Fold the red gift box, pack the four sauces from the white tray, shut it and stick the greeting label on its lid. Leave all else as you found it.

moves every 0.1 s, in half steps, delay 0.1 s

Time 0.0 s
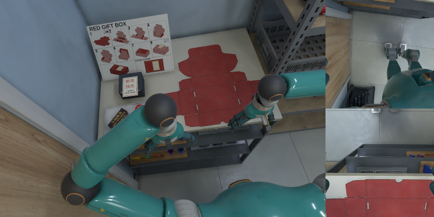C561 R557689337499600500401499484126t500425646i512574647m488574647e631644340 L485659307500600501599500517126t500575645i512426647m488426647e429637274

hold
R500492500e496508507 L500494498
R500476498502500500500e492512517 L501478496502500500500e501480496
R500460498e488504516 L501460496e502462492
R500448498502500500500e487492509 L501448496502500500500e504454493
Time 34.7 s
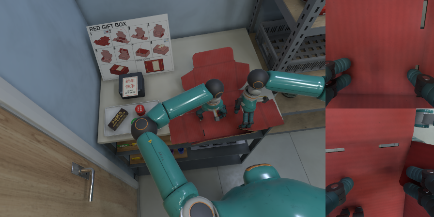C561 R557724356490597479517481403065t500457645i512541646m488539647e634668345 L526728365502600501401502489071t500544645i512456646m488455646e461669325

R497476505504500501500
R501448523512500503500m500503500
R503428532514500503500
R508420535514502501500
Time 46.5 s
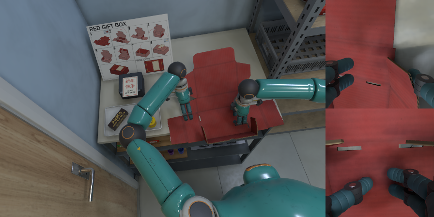C561 R556729362500600500516500401018t500483644i512517645m488518645e628666346 L499718365514595473486528595067t500543646i512459647m488459647e451669318

L534474471473500483500e514490512
L544480478477500484500t500498500e516482512
L549490483488500489500e512492509
L549504491509498496500
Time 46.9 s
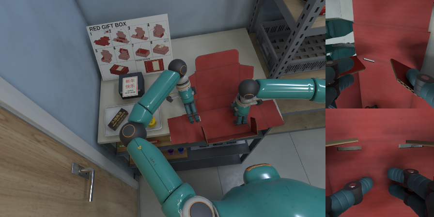C561 R556729362500600500516500401018t500483644i512517645m488518645e628666346 L509712358525588458490545589066t500543646i512459647m488459647e454666320

L550516498527496500500
L548524505536496505500
L545530511541496508500
L539534520537496509500
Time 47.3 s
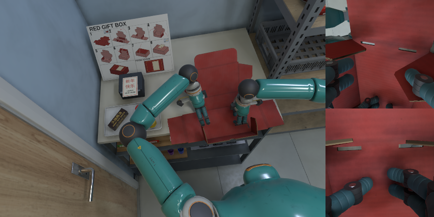C561 R556728362500600500516500401018t500483644i512517645m488518645e628666346 L518716359523595479487525596065t500541646i512459647m488459647e452667319

L528538527531498507500
L523534526523498506500
L516520518515498506500
L508494510509500504500
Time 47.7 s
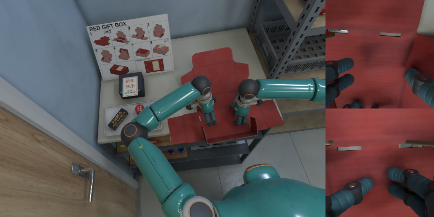C561 R556729362500600500516500401018t500483644i512517645m488518645e628666346 L525723364518598500484503599065t500541646i512459647m488459647e454669321

L502466500504500501500t500496500i500504500m500504500
L499440496500496500500t500488500i500512500m500512500
L497428497498490501500t500488500i500512500m500512500
L488440505490468506500t500488500i500512500m500512500
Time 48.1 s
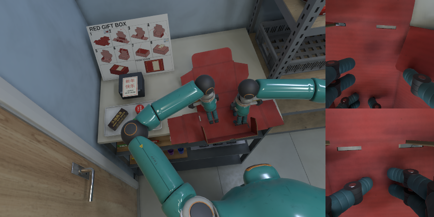C561 R556728362500600500516500401018t500483644i512517645m488518645e628666346 L525711364516599503481500598047t500532646i512468647m488467647e454663321

L480460516483444510500i500512500m500512500
L476478521480432514500t500494500i500505500m500505500
L474488523480428514500t500496500i500505500m500505500
L476496525480428514500t500496499i500503499m500502499
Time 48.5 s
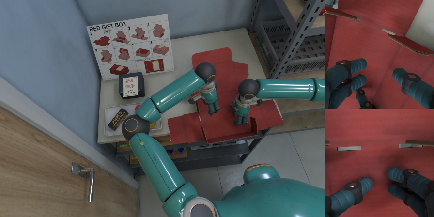C561 R556729362500600500516500401018t500483644i512517645m488518645e628666346 L521705367508600497443507582030t500524646i512477647m488476647e458658323

L474498525480428514500t500491497i500508498m500507498
L474498525480430514500t500497499i500502499m500502499
L474498525480430514500t500494498i500504499m500505499
L476498525480430514500t500504502i500498501m500499501e524488512
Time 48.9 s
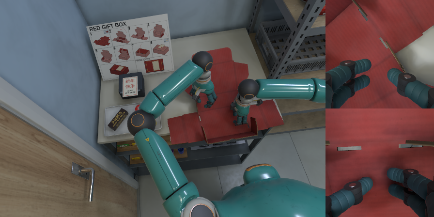C561 R556728362500600500516500401018t500483644i512517645m488518645e628666346 L514704372503599483405508532019t500518644i512482645m488481645e463657326

L474498525482430514500
L477498519485442513500
L484500515490458508500e515492506
L492500508495478505500e508490502
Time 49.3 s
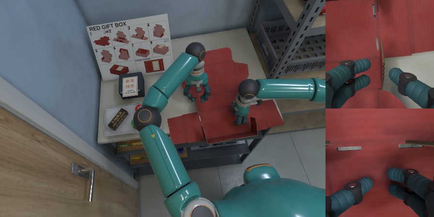C561 R556729362500600500516500401018t500483644i512517645m488518645e628666346 L510704375504597474400501491024t500521646i512480646m488480646e467655328

Le504494501
L500504502
L499502504500500500500
L500502502
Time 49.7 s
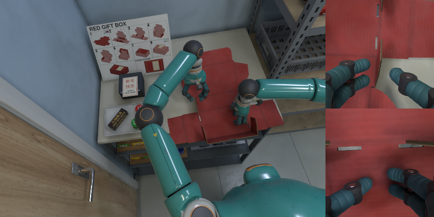C561 R556728362500600500516500401019t500482644i512517645m488519645e628666346 L509703376504596473401500484024t500521646i512480646m488480646e468654328

L500504500t500498499i500502500m500502500
L501516496t500495498i500503499
L502530490t500496500i500503500m500502500
L503542488t500496500i500504500m500504500
